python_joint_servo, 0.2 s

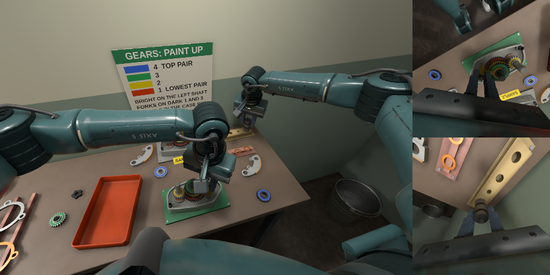R joints 88 44 -101 73 -102 74 -104, 588 -333 61, 17 -16 -97, 68 73 0, 30. L joints 86 -1 -93 97 -94 87 -122, 339 -95 95, 0 0 -100, 64 77 0, 14. Torso joints 352. Base. Camera 109 -23 497, 70 -20 -69, -27 -96 0
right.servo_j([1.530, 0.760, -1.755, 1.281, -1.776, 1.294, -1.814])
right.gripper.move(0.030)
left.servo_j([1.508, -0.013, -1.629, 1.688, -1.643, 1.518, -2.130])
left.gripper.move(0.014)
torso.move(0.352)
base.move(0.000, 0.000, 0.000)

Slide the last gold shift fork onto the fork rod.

right.gripper.move(0.000)
left.gripper.move(0.039)
